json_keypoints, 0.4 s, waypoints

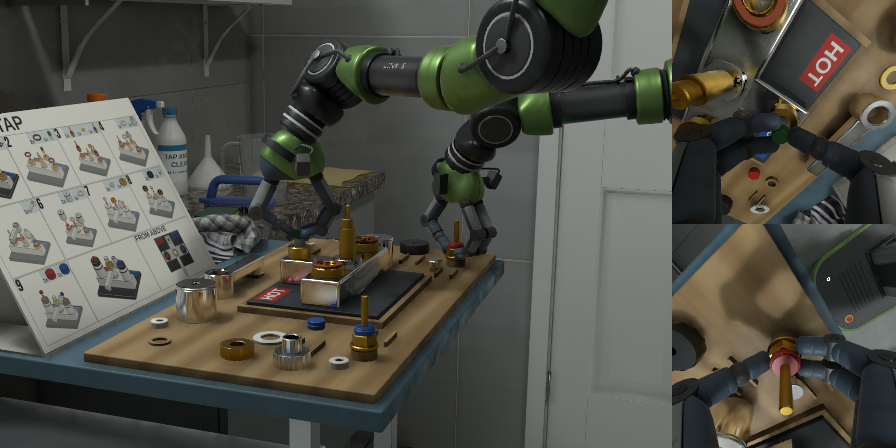R 379 -225 28, 0 1 -100, -86 51 0, 19, tips 0 -18 128, 12 18 130, -12 18 130. L 549 -3 86, -6 -1 -100, 88 48 -6, 5, tips 0 11 128, 12 -11 130, -12 -11 130. Base. Camera 52 1174 379, 34 -92 -21, -94 -35 0
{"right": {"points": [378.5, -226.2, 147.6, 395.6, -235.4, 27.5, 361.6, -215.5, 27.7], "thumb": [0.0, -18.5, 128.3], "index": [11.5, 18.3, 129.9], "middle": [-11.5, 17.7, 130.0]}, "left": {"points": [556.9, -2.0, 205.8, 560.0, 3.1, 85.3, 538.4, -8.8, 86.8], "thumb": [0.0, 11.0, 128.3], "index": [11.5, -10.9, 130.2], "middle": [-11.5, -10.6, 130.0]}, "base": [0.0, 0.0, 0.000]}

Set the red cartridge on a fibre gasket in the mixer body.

{"right": {"points": [377.9, -225.9, 148.2, 388.5, -231.4, 28.1, 367.4, -219.0, 28.2], "thumb": [0.0, -13.9, 126.7], "index": [11.5, 13.1, 129.2], "middle": [-11.5, 14.8, 129.2]}, "left": {"points": [557.2, -1.5, 198.4, 558.5, 2.5, 78.0, 540.5, -7.3, 79.2], "thumb": [0.0, 7.8, 126.0], "index": [11.5, -7.4, 128.2], "middle": [-11.5, -7.8, 128.4]}, "base": [0.0, -0.1, 0.000]}
